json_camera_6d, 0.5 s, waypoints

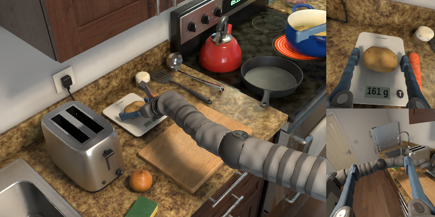R 426 -176 1015, -82 45 -36, -56 -44 70, 124. L -107 1 1447, -55 6 83, 71 -48 51, 112. Camera 981, -4 -76 -65
{"right": {"position": [0.426, -0.176, 1.015], "rotation": [-0.157, -0.778, -0.609, -0.558, -0.439, 0.704], "gripper": 0.124}, "left": {"position": [-0.107, 0.001, 1.447], "rotation": [-0.429, -0.875, -0.223, 0.714, -0.480, 0.509], "gripper": 0.112}}

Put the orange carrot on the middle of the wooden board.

{"right": {"position": [0.426, -0.176, 1.014], "rotation": [-0.157, -0.778, -0.609, -0.558, -0.439, 0.704], "gripper": 0.124}, "left": {"position": [-0.040, -0.047, 1.407], "rotation": [-0.444, -0.870, -0.215, 0.699, -0.486, 0.524], "gripper": 0.072}}
